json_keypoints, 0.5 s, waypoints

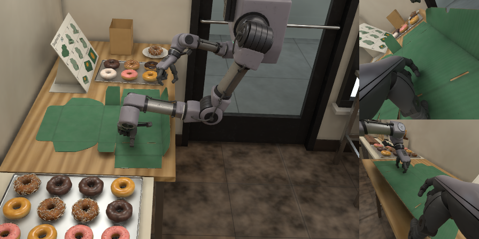R 331 -200 947, -11 34 -93, 84 54 10, 35, tips 15 12 113, 24 81 114, 5 43 75, -11 40 66, -27 38 59. L 478 124 845, 0 -1 -100, -17 98 -1, 38, tips 15 -10 112, 24 -81 114, 5 -44 75, -11 -40 66, -27 -38 60. Base. Camera 343 1507 1922, -4 -82 -57, -100 1 5
{"right": {"points": [343.3, -240.8, 1058.8, 307.7, -214.6, 943.9, 353.4, -185.3, 949.4], "thumb": [15.1, 12.4, 112.6], "index": [23.9, 80.9, 114.3], "middle": [5.0, 43.2, 74.7], "ring": [-11.3, 40.1, 66.0], "little": [-27.0, 37.6, 59.4]}, "left": {"points": [478.0, 125.4, 964.7, 473.3, 152.8, 844.5, 483.3, 96.0, 845.0], "thumb": [14.9, -9.9, 112.3], "index": [24.0, -81.5, 114.0], "middle": [5.0, -43.8, 74.7], "ring": [-11.3, -40.0, 66.3], "little": [-27.0, -37.5, 59.5]}, "base": [0.0, 0.0, 0.000]}

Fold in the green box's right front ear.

{"right": {"points": [361.1, -248.1, 997.0, 324.4, -223.3, 882.3, 368.7, -192.2, 887.7], "thumb": [15.2, 12.2, 112.5], "index": [23.8, 81.0, 114.4], "middle": [5.0, 43.2, 74.8], "little": [-27.0, 37.5, 59.5]}, "left": {"points": [474.5, 125.8, 957.5, 469.1, 155.3, 837.5, 479.5, 96.6, 837.4], "thumb": [15.7, -8.5, 113.1], "index": [23.9, -82.3, 115.3], "middle": [5.0, -43.8, 74.8], "ring": [-11.3, -40.1, 66.7], "little": [-27.0, -37.5, 60.4]}, "base": [0.1, 0.0, 0.000]}
